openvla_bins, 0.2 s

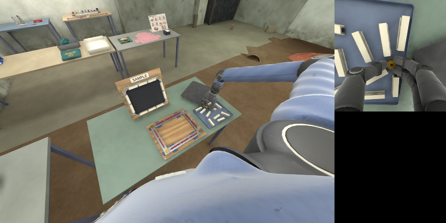R 389 -48 1097, -1 58 82, -52 -70 49, 13, tips 0 -18 176, 15 18 177, -15 18 177. Base. Camera 874, 0 -60 -80

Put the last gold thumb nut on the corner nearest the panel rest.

127 122 119 127 125 124 1 128 128 128 128 128 128 128 128 128 128 128 128
